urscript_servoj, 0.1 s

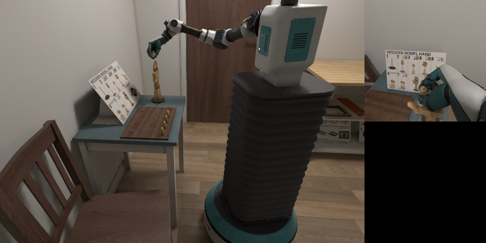R joints 26 65 78 85 -64 21, 527 -544 1042, 23 57 -79, 93 -37 0, 10, tips 15 31 124, 25 54 126, 6 59 125, -10 42 56, -22 42 51. Torso joints 357. Base. Camera 537 874 1366, -11 -86 -50, -99 14 -2
servoj([0.4518, 1.1329, 1.3573, 1.4921, -1.1084, 0.3680])
rq_move(227)
set_thumb([0.015, 0.031, 0.124])
set_index([0.025, 0.054, 0.126])
set_middle([0.006, 0.059, 0.125])
set_ring([-0.010, 0.042, 0.056])
set_little([-0.022, 0.042, 0.051])
set_torso([0.357])
set_base([0.000, 0.000, 0.0000])

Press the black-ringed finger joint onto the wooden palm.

servoj([0.6029, 1.0984, 1.1420, 1.4615, -1.2036, 0.2166])
rq_move(255)
set_thumb([0.018, 0.048, 0.119])
set_index([0.022, 0.045, 0.122])
set_middle([0.006, 0.052, 0.122])
set_ring([-0.010, 0.042, 0.057])
set_little([-0.021, 0.042, 0.051])
set_base([0.000, 0.000, -0.0003])
